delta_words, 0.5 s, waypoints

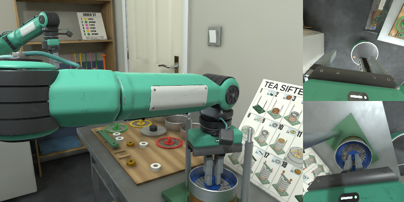R 136 332 526, 0 100 0, -99 1 -16, 10. L -475 144 1245, 0 100 0, 51 0 -86, 110. Base. Camera 419, -1 26 97, 100 2 0

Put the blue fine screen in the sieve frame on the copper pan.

R down 5 tipaway 0 open 12 L right 0 tipaway 0 B500500500
